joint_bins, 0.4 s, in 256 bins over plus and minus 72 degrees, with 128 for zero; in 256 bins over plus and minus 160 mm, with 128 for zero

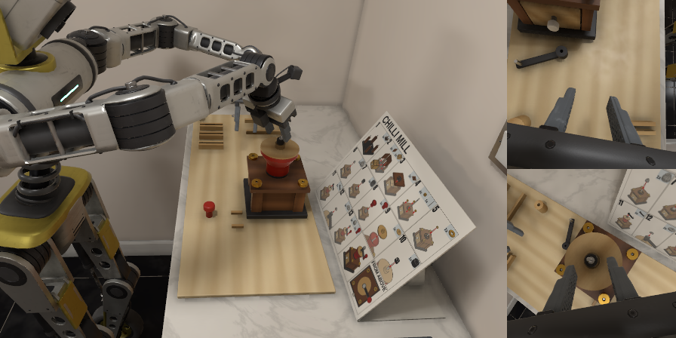R joints 106 0 -101 65 -76 59 10, 542 124 233, 27 39 -88, 81 -59 -1, 42. L joints 79 71 -85 88 -66 76 -77, 447 335 114, 1 -47 -88, -100 -2 0, 44. Torso joints 475. Camera 531 -693 706, -4 81 -58, 99 9 6

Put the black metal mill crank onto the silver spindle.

144 149 121 170 118 126 172 97 128 128 128 128 128 128 128 102 128
